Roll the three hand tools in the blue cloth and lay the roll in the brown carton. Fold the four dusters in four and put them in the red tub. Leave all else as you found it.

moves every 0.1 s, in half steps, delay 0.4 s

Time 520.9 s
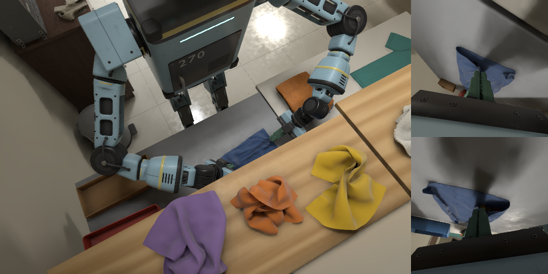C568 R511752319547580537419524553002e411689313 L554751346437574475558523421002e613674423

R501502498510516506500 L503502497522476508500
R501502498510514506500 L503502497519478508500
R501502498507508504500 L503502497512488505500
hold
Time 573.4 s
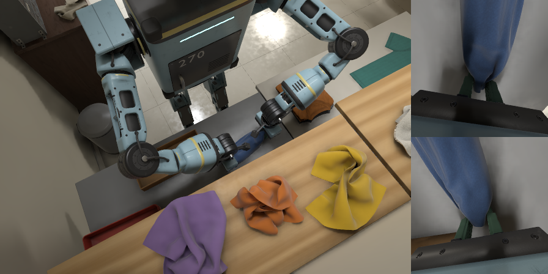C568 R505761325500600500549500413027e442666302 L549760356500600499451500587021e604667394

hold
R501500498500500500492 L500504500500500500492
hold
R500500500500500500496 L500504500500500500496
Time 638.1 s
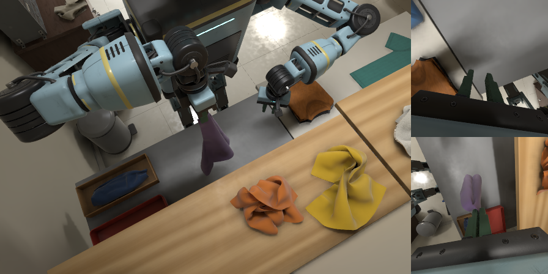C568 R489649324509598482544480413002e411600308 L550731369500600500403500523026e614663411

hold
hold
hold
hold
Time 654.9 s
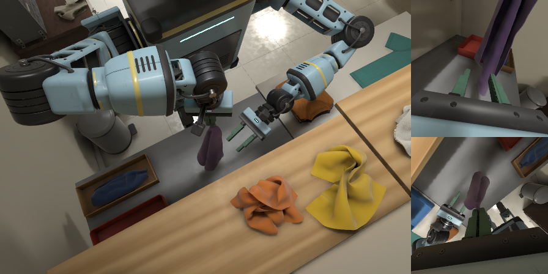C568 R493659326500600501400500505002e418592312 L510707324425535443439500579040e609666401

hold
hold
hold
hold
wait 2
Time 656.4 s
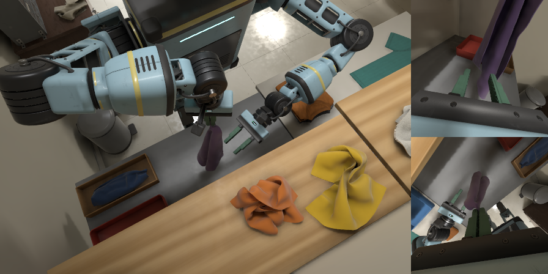C568 R494659326500600501400500505002e418592312 L507708323425534444440500580040e607666399

L482508485
L482510485
L480508486
L480508486
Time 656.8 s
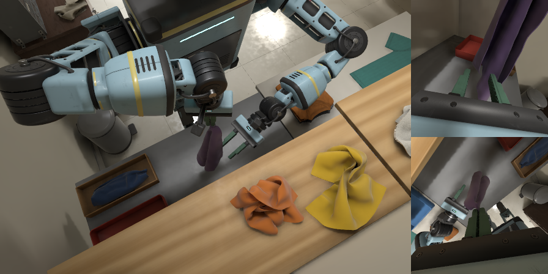C568 R493659326500600501400500505002e418592312 L503709319425534444440500580040e604669395

L480508486
L489506491
hold
hold
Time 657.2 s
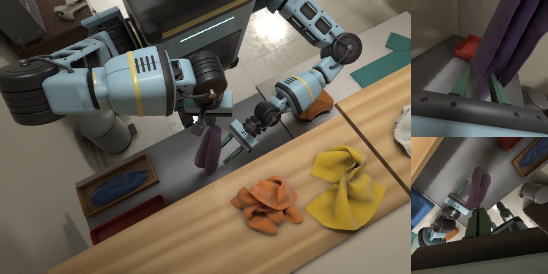C568 R493659326500600501400500505002e418592312 L499711316425534444440500580040e600672391

L500500500
hold
hold
hold
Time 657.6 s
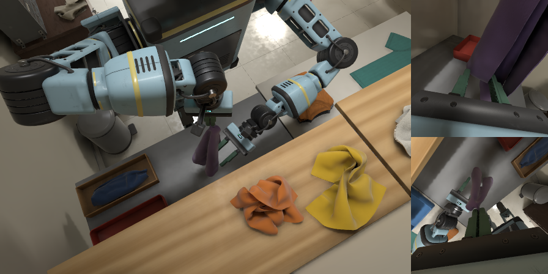C568 R493659326500600501400500505002e418592312 L496712314425534444440500580040e597673389

hold
hold
hold
hold
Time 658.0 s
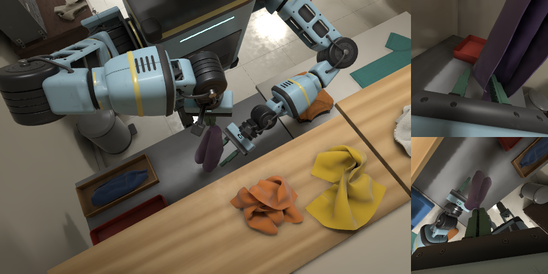C568 R493659326500600501400500505002e418592312 L496712314425534444440500580040e597673389

hold
L500500500500500500494
hold
L500500500500500500494
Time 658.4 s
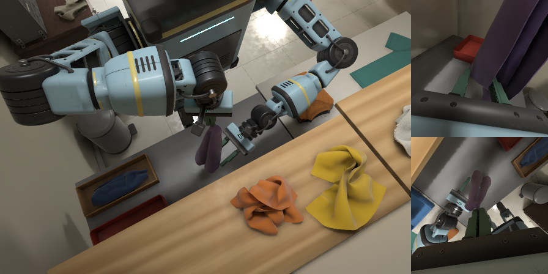C568 R493659326500600501400500505002e418592312 L496712314425534444440500580040e597673389

hold
L500500500500500500494
hold
L500500500500500500494
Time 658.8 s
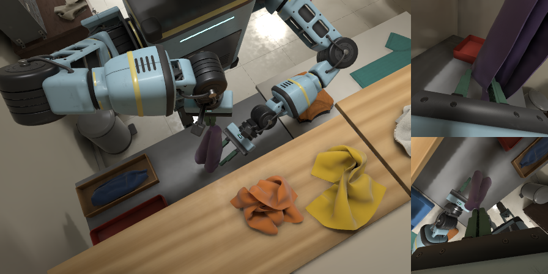C568 R493659326500600501400500505002e418592312 L496712314425534444440500580034e597673389

hold
L500500500500500500494
hold
L500500500500500500497
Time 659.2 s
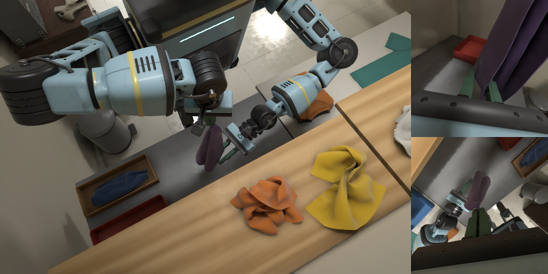C568 R493659326500600501400500505002e418592312 L496712314425534444440500580022e597673389

hold
L500500500500500500497
hold
hold
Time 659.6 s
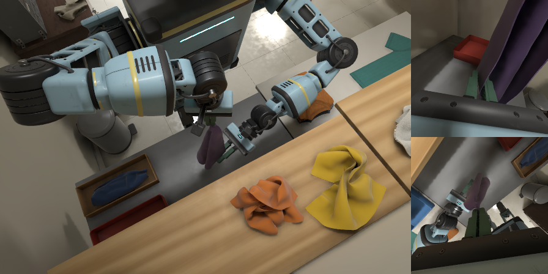C568 R493659326500600501400500505002e418592312 L496712314425534444440500580010e597673389

hold
hold
L500500500500500500504
hold
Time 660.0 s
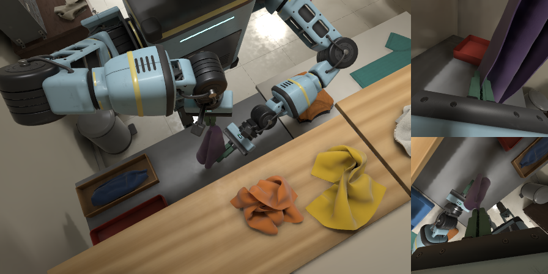C568 R493659326500600501400500505002e418592312 L496712314425534444440500580002e597673389

hold
hold
hold
hold
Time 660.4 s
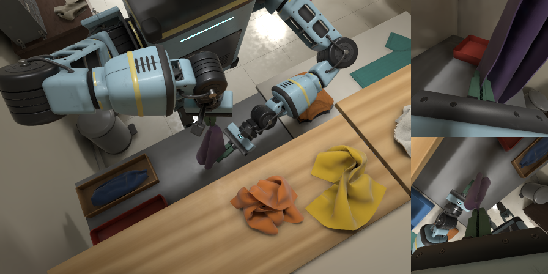C568 R493659326500600501400500505002e418592312 L496712314425534444440500580002e597673389

Le499508504
Le498516512
Le497520513
Le497522513
Le496526515
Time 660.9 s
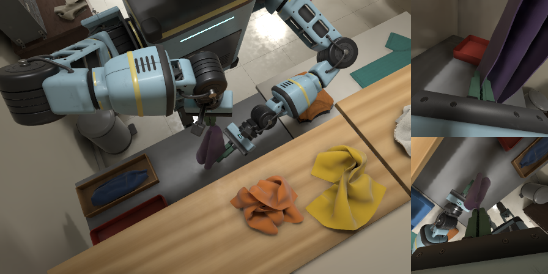C568 R493659326500600501400500505002e418592312 L496712314425534444440500580002e597673389

Le493530518
Le490534521
Le489540522
Le484544526
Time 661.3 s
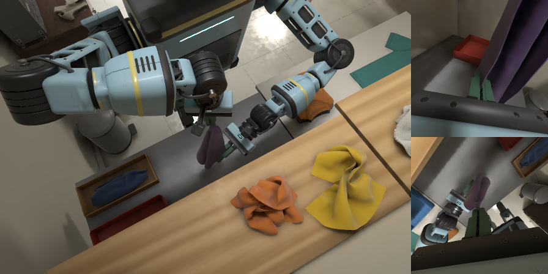C568 R494659326500600501400500505002e418592312 L496712314425534444440500580002e597677391

Le480548527
R500498500498492499500 L506498502500500497500e489530522
R500502497500482500500 L514502509504502495500e505506512
R500500497500478500500 L519498511505502494500e515488507
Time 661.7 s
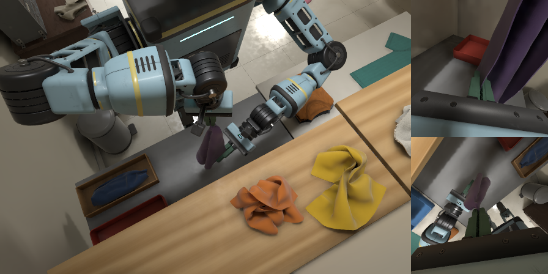C568 R494659326500600501400500505002e418592312 L496712314425534444440500580002e595685396

R500502497501476498500 L518498513505502494500e517482504
R500504497500474497500 L518498513504502493500
R498504496498476499500 L517498514506502492500
R497502497500476500500 L518496513506502492500
